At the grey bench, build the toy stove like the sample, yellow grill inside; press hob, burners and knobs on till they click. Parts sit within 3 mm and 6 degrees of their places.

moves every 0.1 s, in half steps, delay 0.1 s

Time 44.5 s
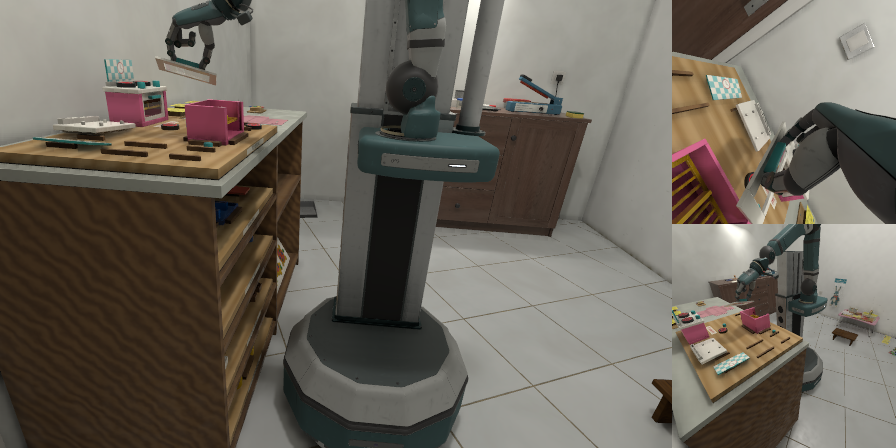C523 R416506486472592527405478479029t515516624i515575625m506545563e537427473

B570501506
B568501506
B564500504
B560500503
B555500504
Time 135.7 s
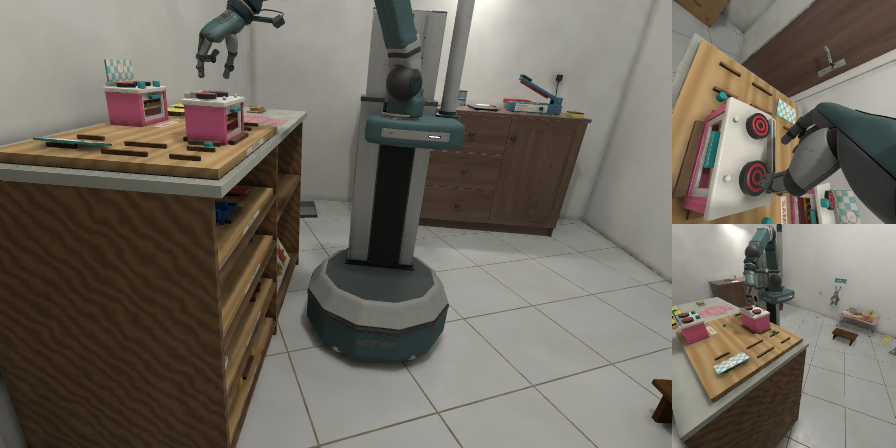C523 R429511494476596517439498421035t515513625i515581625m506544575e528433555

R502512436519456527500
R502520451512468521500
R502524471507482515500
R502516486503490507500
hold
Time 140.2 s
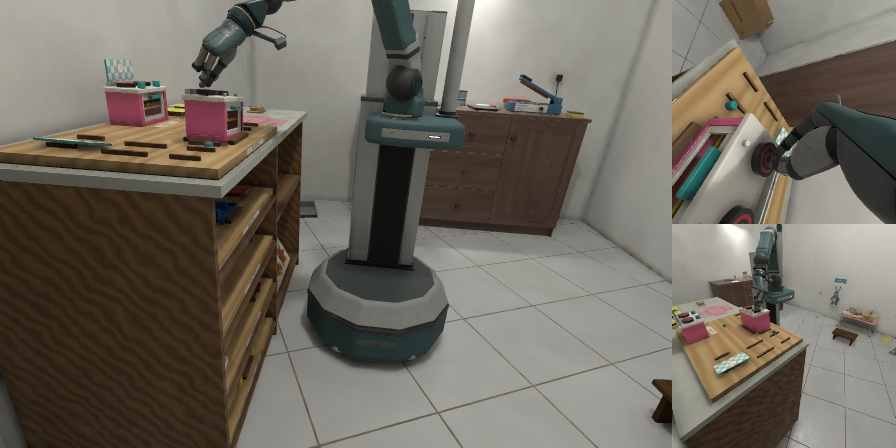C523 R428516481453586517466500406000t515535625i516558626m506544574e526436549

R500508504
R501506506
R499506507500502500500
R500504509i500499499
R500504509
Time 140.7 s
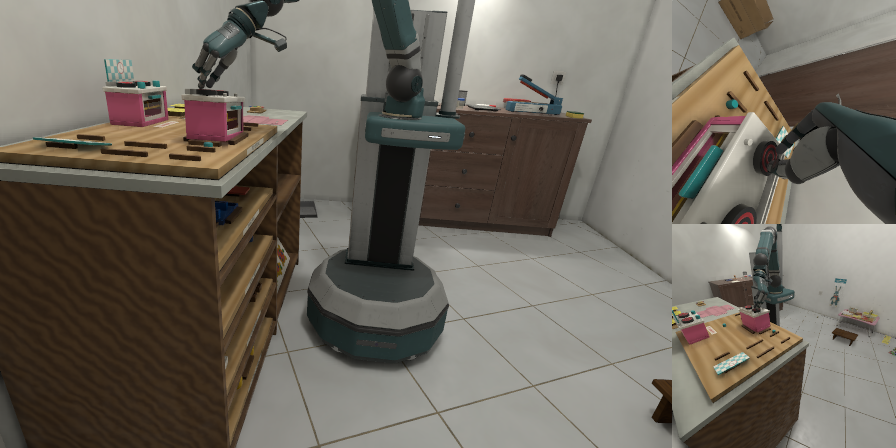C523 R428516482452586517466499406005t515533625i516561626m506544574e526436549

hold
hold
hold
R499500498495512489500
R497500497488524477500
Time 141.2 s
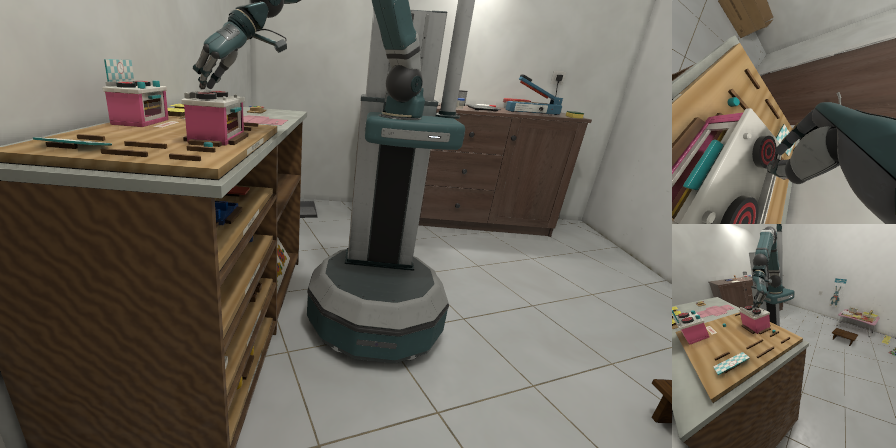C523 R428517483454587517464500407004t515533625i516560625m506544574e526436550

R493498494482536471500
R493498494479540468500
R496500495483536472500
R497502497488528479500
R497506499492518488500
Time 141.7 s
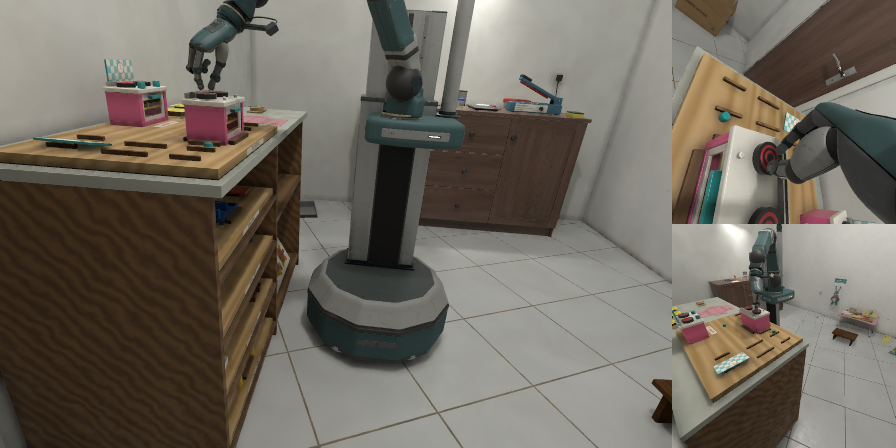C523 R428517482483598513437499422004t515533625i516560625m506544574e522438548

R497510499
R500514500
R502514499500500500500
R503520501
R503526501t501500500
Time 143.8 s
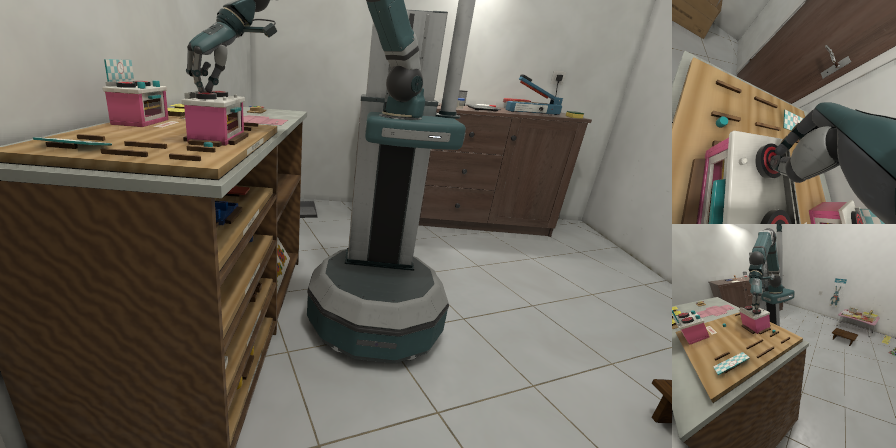C523 R428519481485598509432496426000t515540623i516557625m507543573e521439547

hold
Ri500499499
hold
R501504502i500498499
R502494504503498497500i500499500
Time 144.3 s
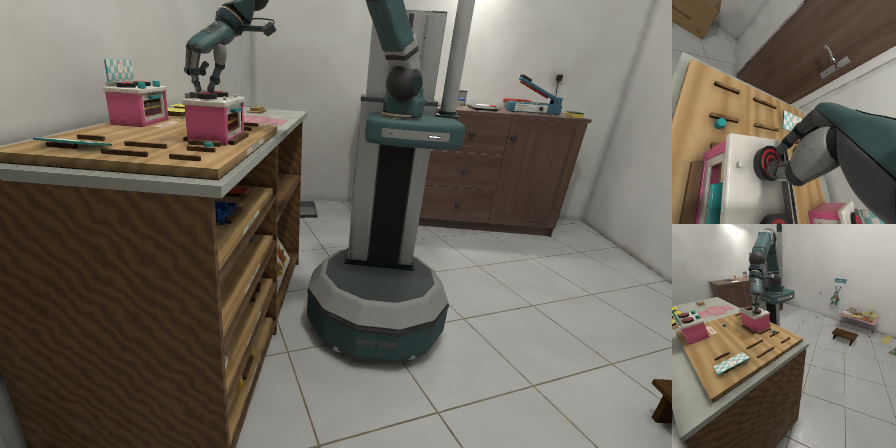C523 R428518480485598509432496427006t515531624i515561625m507544574e521439547

R502484505505498496500t501494501
R502476504503498497500t500502500
R502480504503500497500t500506499
R501488502t500507499
hold
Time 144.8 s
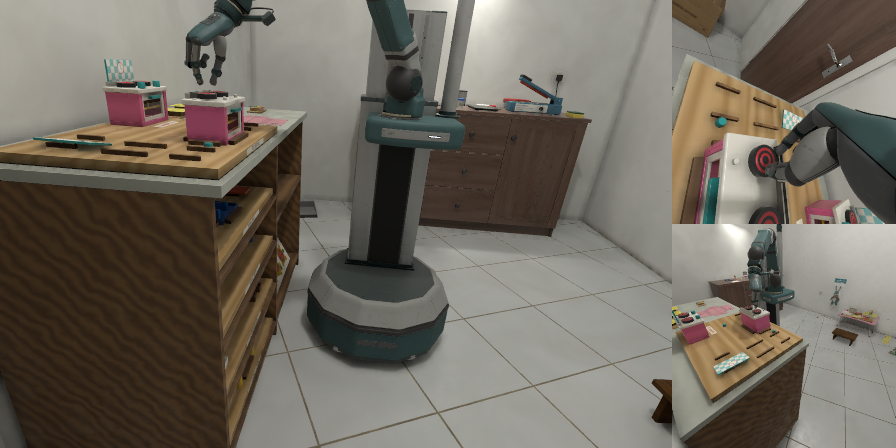C523 R428514482488599512432500426007t515530625i515560626m507544574e521438548

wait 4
R500502500
hold
hold
R491480515502498504500t500498500i500502500
R480462533503498507500t500492500i500508500
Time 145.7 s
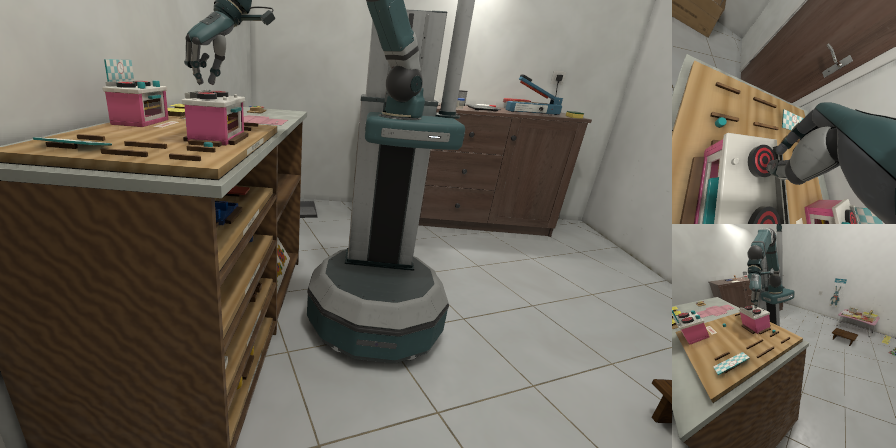C523 R428514481488599512432501426004t515533624i515560626m507544574e521438548

R463462565508498512500
R448478589511496515500t500495500
R441494603514496518500
R442512605514496518500
R445538597514496516500
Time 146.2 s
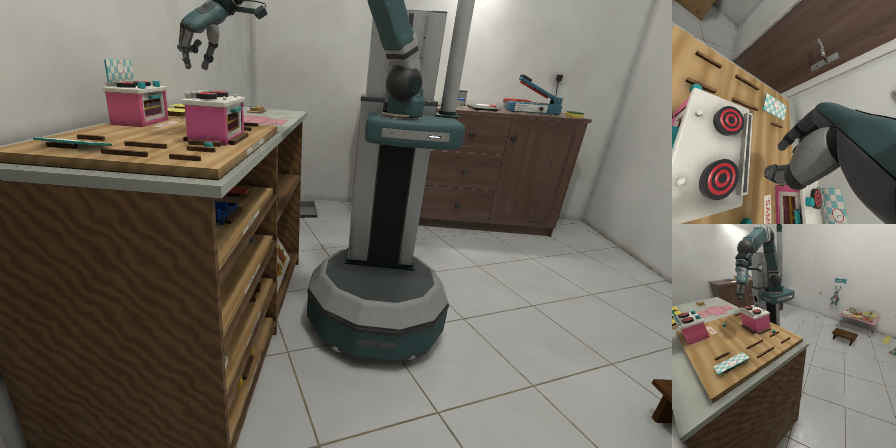C523 R417507500476595519435499424015t515526624i516568626m507544574e522436554

R451560586513498514500
R460576568511498510500
R470586555509498509500
R477594546508498507500
R480592538507500506500
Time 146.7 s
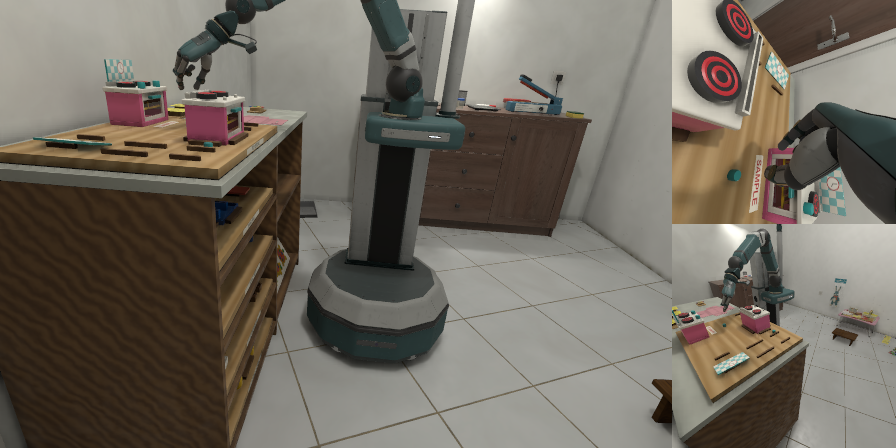C523 R405523520465589528436500423016t515525624i516568626m507544574e515439557

R486576528504500505500
R489556520503500503500
R494530511
hold
hold
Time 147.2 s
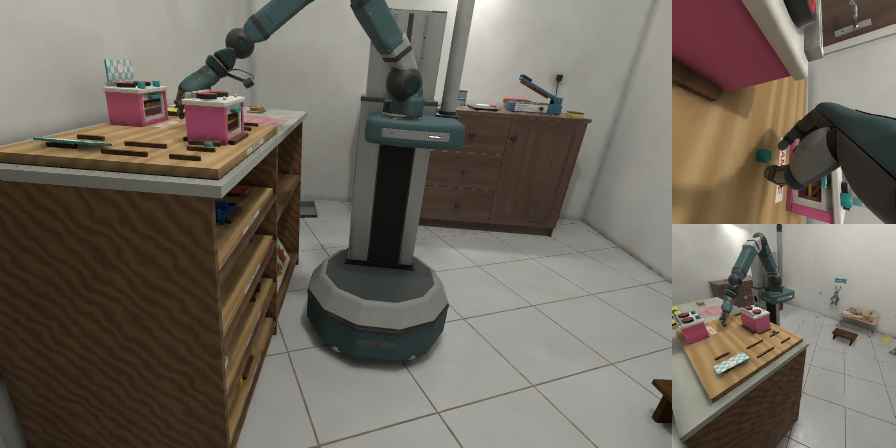C523 R401541527462587532437501423016t515525624i516568626m507544574e507444556

hold
hold
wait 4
R500508500501500502500
R502518499
R501524497
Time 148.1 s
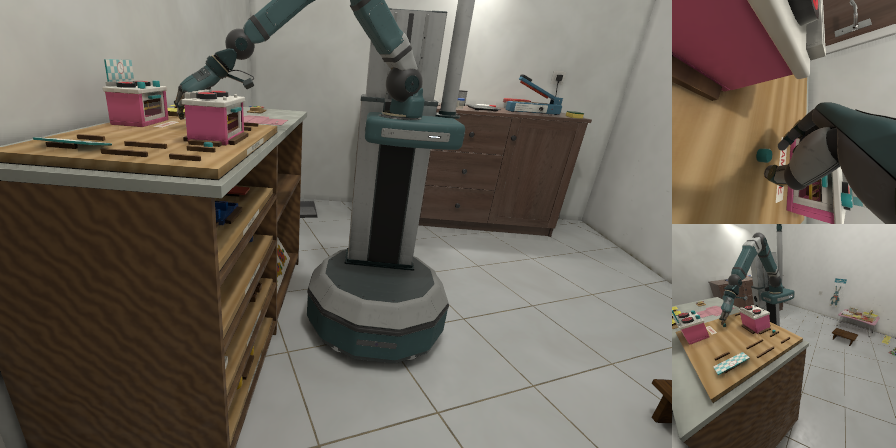C523 R401541527461587532437500422016t515525624i516568626m507544574e507444556

R499520498
R500512500
hold
hold
hold
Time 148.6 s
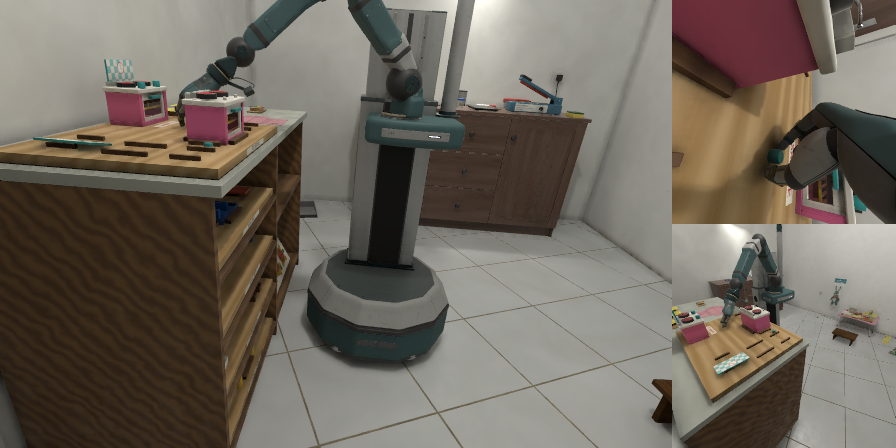C523 R401546527461587532437500422016t515525624i516568626m507544574e505446556

Rt500506500i500495500
hold
Rt500506500i500494500
Rt500505500i500494500
Rt500502500i500496500
R500500500500500500500t500505498i501494498
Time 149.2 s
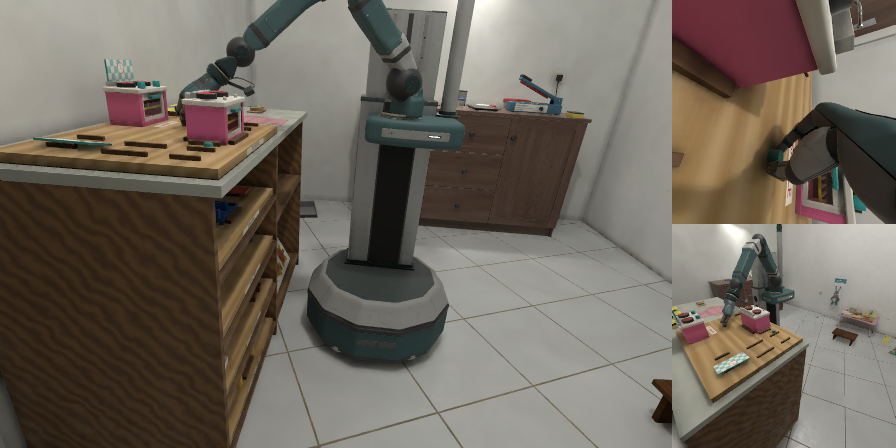C523 R401546527461587532437500422007t515531625i515562626m507544574e505446556

Rt501511496i502489496m500500497
Rt501516494i502485494
R503488497i502486495m500500497
R510466493501498502500t501516495i502485495m500500497
R520440487501496502500m500500497
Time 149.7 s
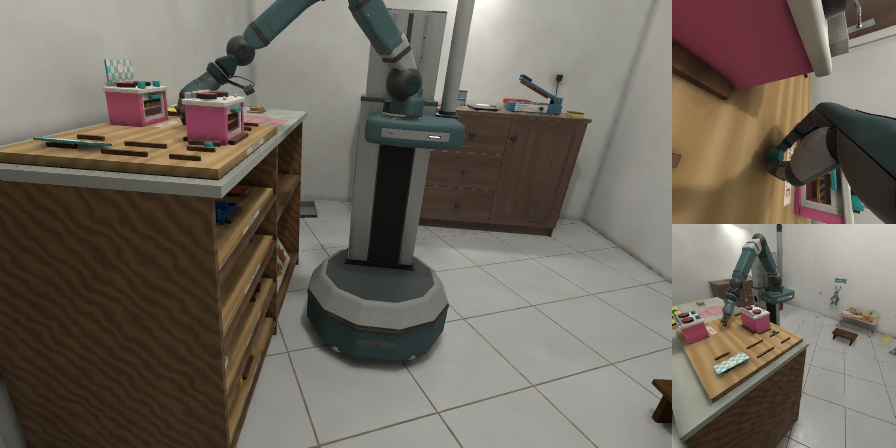C523 R402544526461587532437500422005t515533624i515561625m507544571e506445556

R529416482500494500500m500500497
R538404477500494500500
R548404470500492500500m500500497
R563416459502488499500
R576434449502484499500m500500497
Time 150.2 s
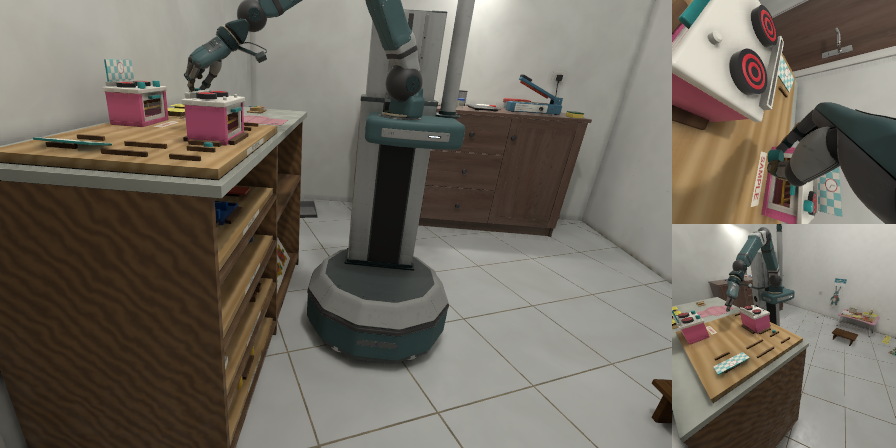C523 R412521520458586529442500418005t515533624i515561625m507544566e520436558

R586458442500482500500
R589482440500482500500m500501497
R585502444500482500500
R574512449500484500500
R559518460500486500500
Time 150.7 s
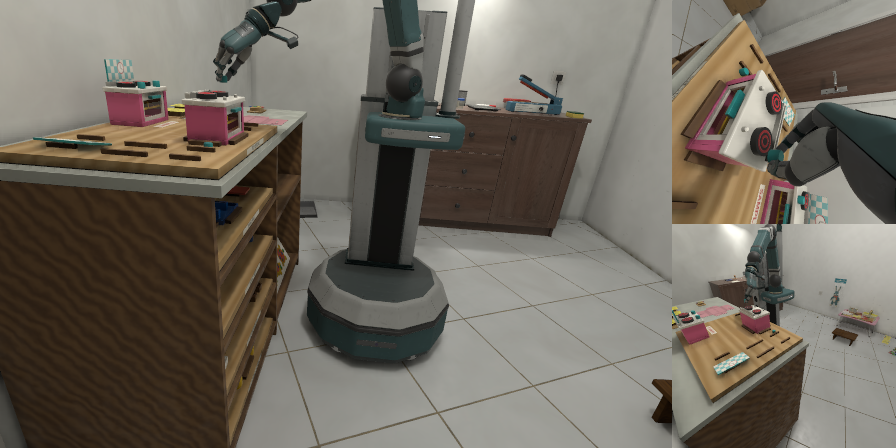C523 R434514506453585523457500410005t515533624i515561625m507545563e536430561

R540526471500490500500
R523524483
hold
R503502497
hold
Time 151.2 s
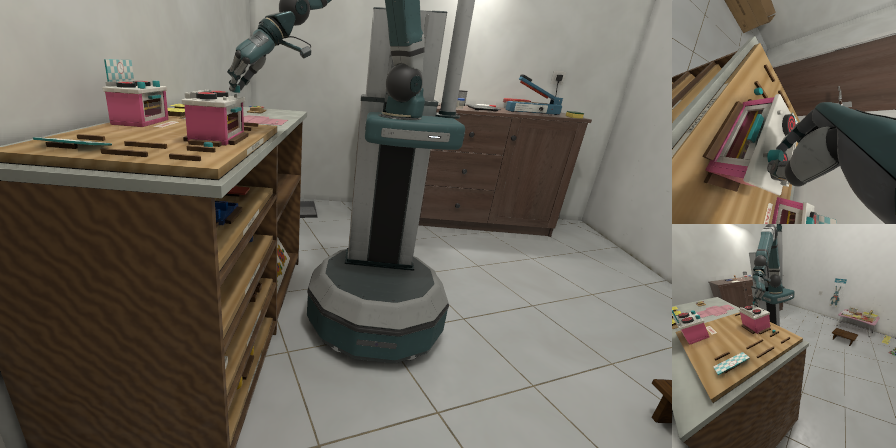C523 R441518501452585520462500408005t515533624i515561625m507545562e539429561

hold
hold
R500502500502498504500t502517495i503483494
R499506498502496505500t502518494i503481493
R499510498502496504500
R500512500501498502500
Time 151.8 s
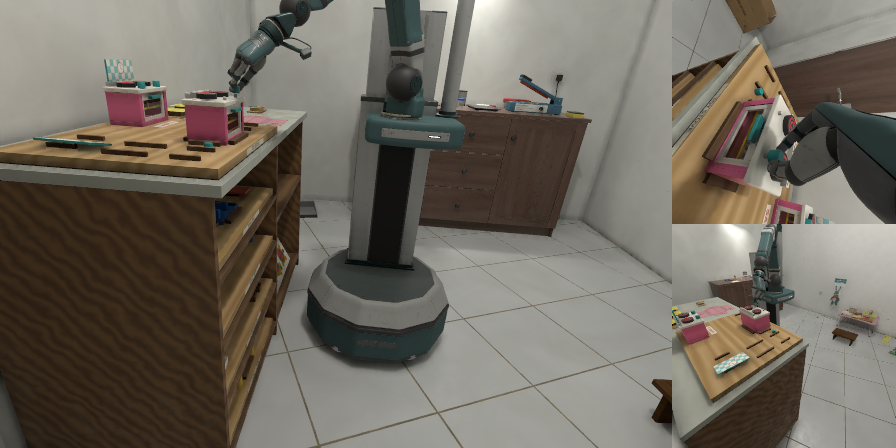C523 R441519500450584519463500407005t515533624i515561625m507545562e539429560

R500514500
R500514500
R500514500
R500514500
R500514500
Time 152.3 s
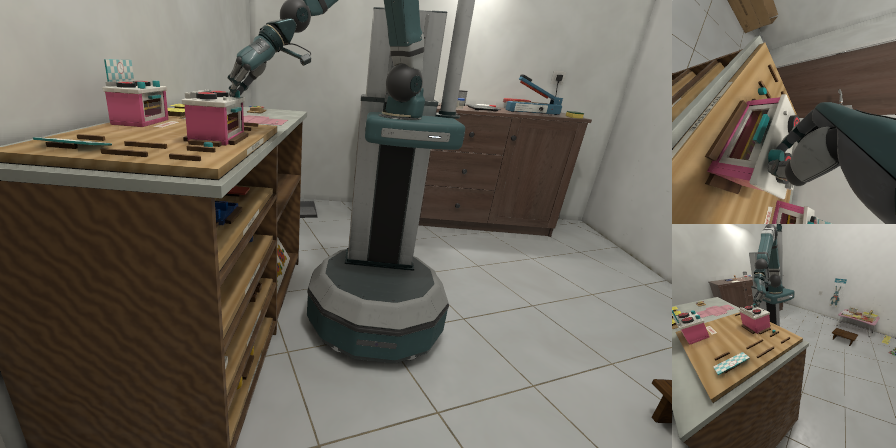C523 R441522500449584519464499407005t514533624i515561625m507545562e538430560

hold
hold
R500504500t502510497i502490497
R500498500t500501500i500500501
R500498500t500498500i500502500
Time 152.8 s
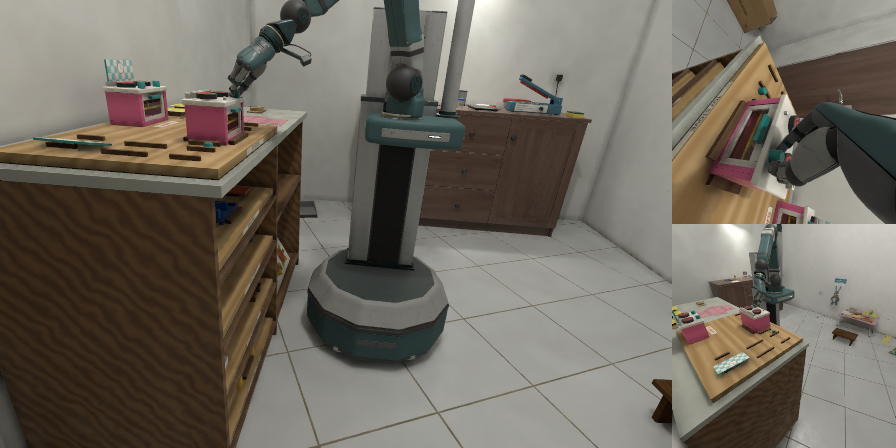C523 R441522500449584519464499407006t514532624i515561625m507545562e538430560

R500496500t500496500i500504500
R500484500t500496500i500504499
R500470500
R501464502m500499505
R498468501t501499500m500499506
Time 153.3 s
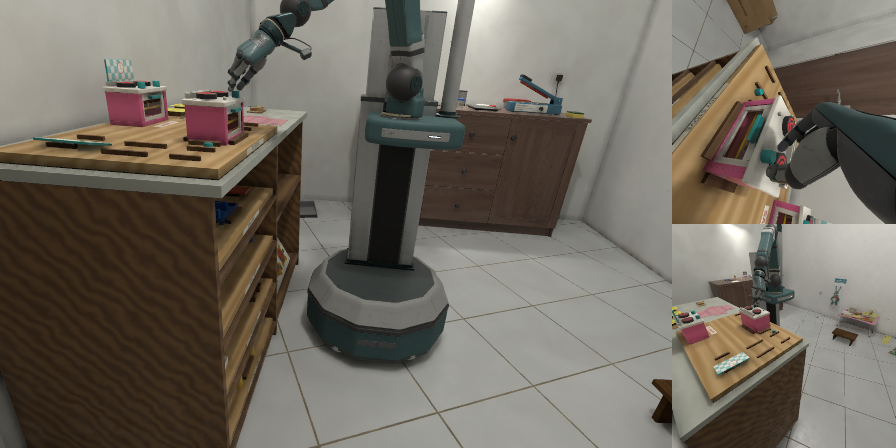C523 R441517500449584519464500407013t514528624i515566625m507545563e539429561

R500480500m499500506
R500494500m499500502
Rm500500502
Rm500500502
R499496503t500498500i500501500m500500502
R498482510500502500500m500500502
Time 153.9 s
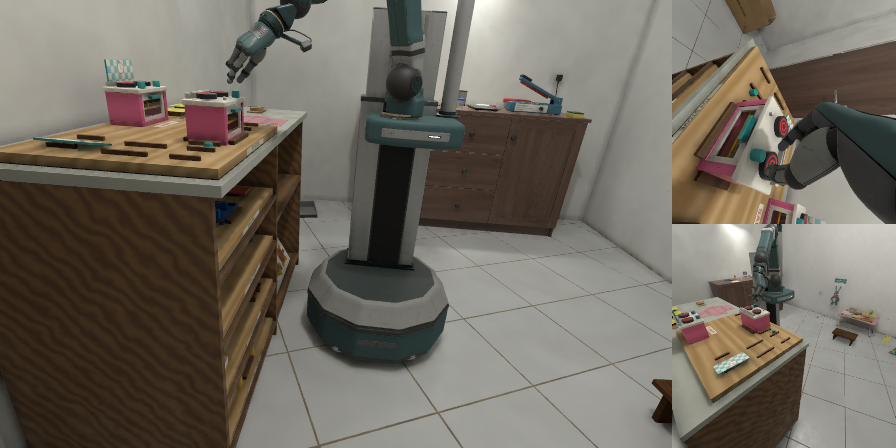C523 R441514500449584519464500407013t515527624i515567625m506544570e541429562

R494466520497506499500i500501500m500500502
R487464550496516495500m500500502
R480472577494526492500m500500502
R477484591494530492500m500500502
R477494589494528492500
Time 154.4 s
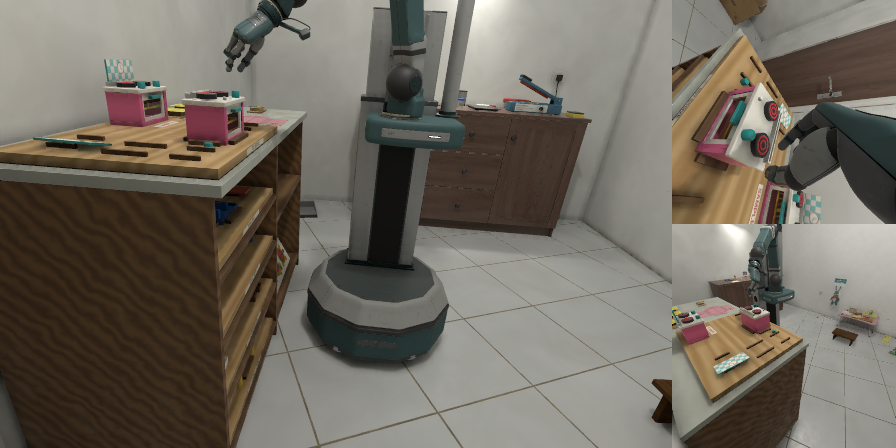C523 R438507510454586522454498411016t515525624i515568625m506544573e545428565

R482498572495524494500
R486498552498516496500
R492500530499508498500
hold
hold
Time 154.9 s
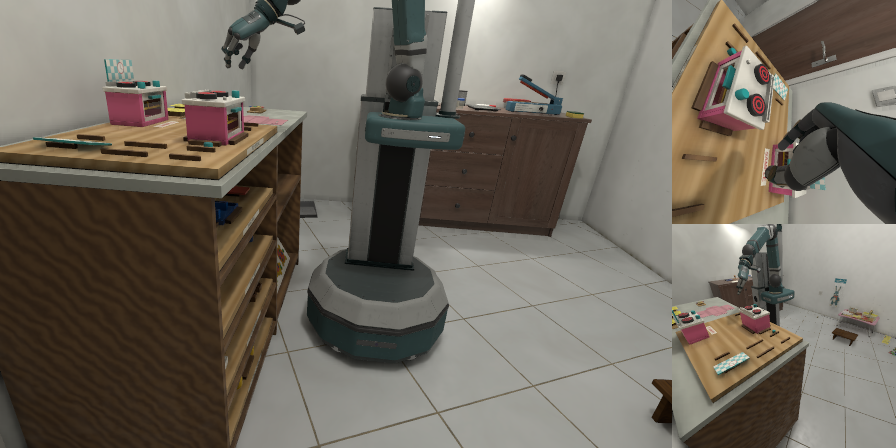C523 R435506526463589526439498421016t515525624i515568625m506544574e546428568

R499500503
hold
hold
B502500500
B507500500
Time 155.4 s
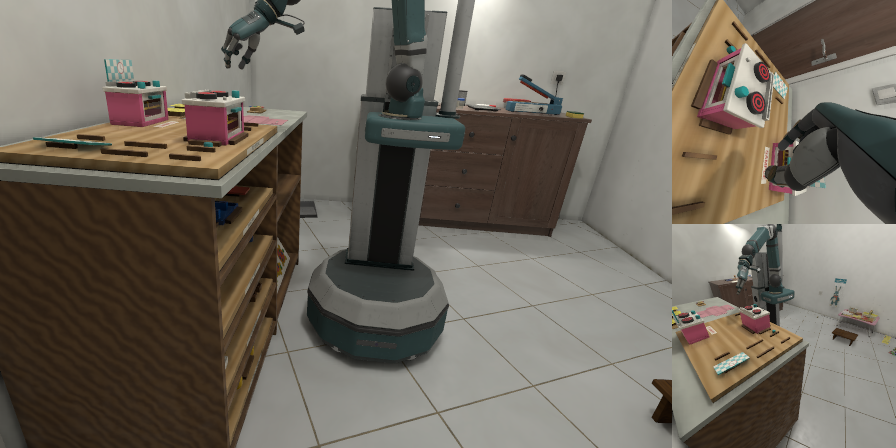C523 R435506527463589527438498421016t515525624i515568625m506544574e546428568

B515500500
B523500500
B530500500
B537500500
B545500500
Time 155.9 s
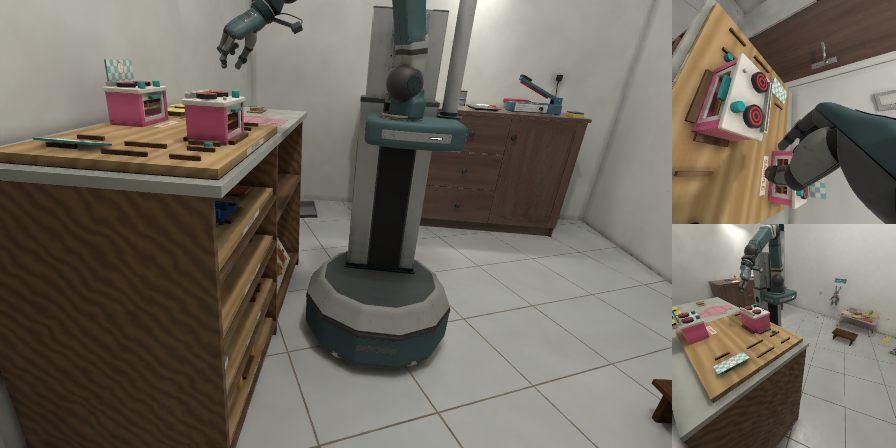C523 R434506518463589527438498421016t515525624i515568625m506544574e545428559

B551500500
B556500500
B560500500
B564500501
B568500501
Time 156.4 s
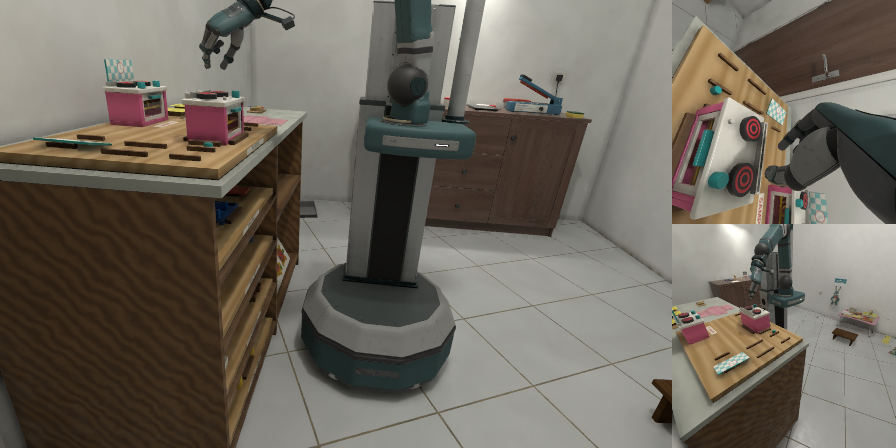C523 R431506490463589527438498421016t515525624i515568625m506544574e543428531

B570500500
B571500500
B572500500
B572500500
B571500500
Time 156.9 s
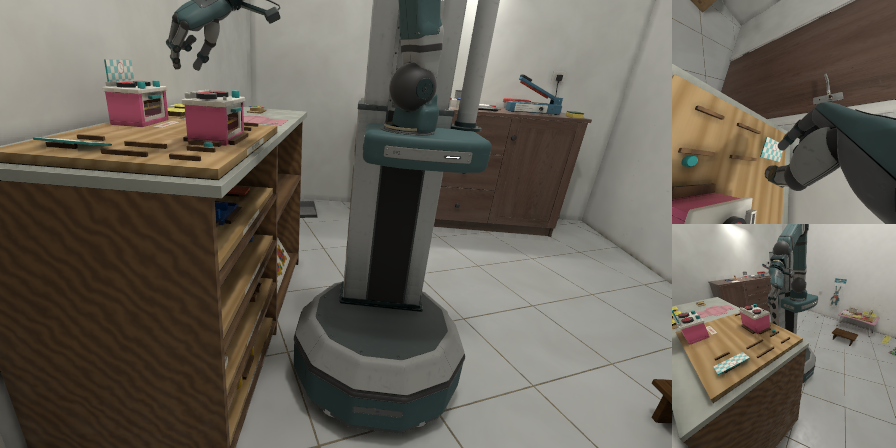C523 R427506452463589527438498421016t515525624i515568625m506544574e539428493

B569500500
B566500500
B562500500
B557500500
B552500500
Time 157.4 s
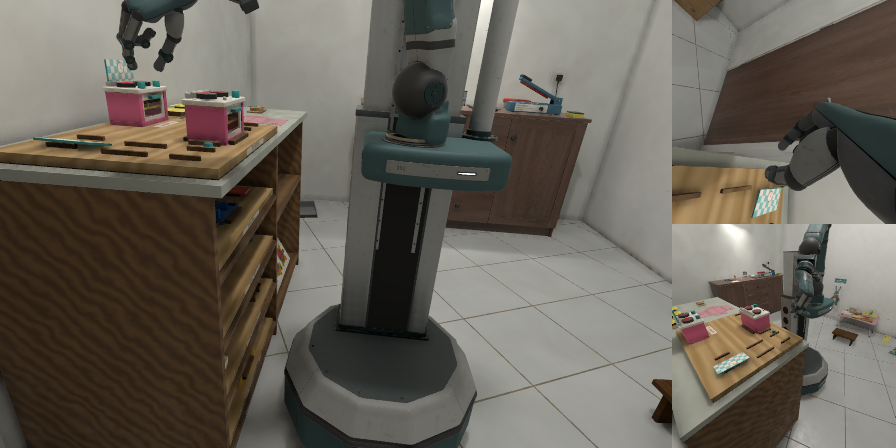C523 R424506416463589527438498421016t515525624i515568625m506544574e535428457

B546500500
B539500500
B533500500
B525500500
B518500500
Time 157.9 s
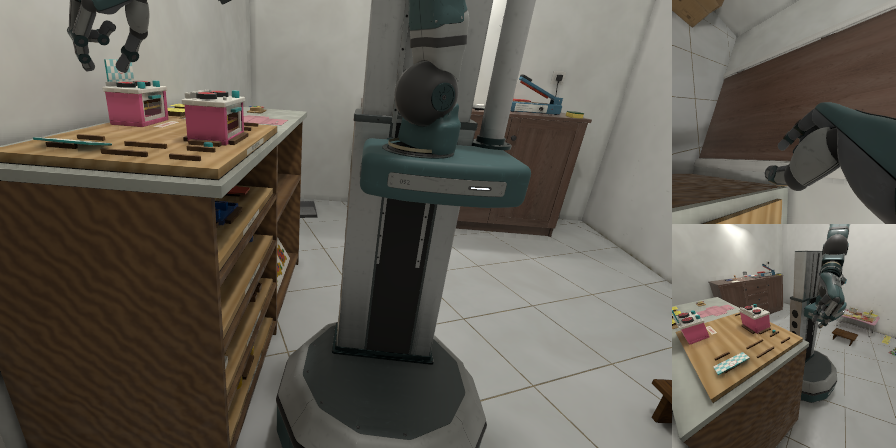C523 R421506392463589527438498421016t515525624i515568625m506544574e533428433

B509500500
hold
hold
hold
hold
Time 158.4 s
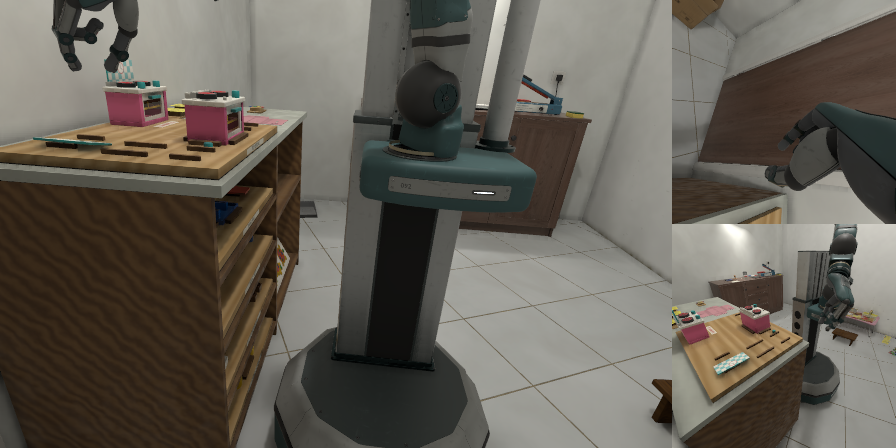C523 R421506388463589527438498421016t515525624i515568625m506544574e532428429

hold
hold
R504484518499506498500
R507474541497514497500
R512492571493524494500
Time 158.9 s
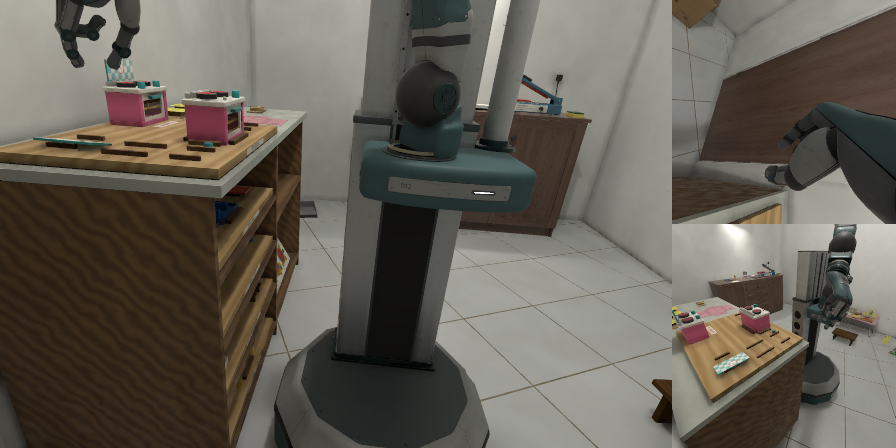C523 R421504390464589527436498423016t515525624i515568625m506544574e533428429

R515522598491532491500
R517542611490538491500
R518554613490540491500
R518558613490540491500
R518562613490540491500
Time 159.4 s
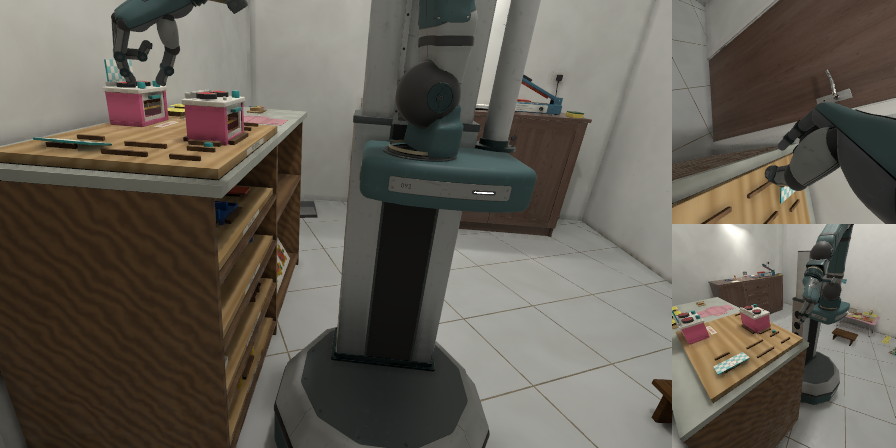C523 R426513415480594527415497447016t515525624i515568625m506544574e539427432

R518562613490540493500
R518560613491540495500
R518558608491540495500
R516554600491538495500
R515548587492532497500
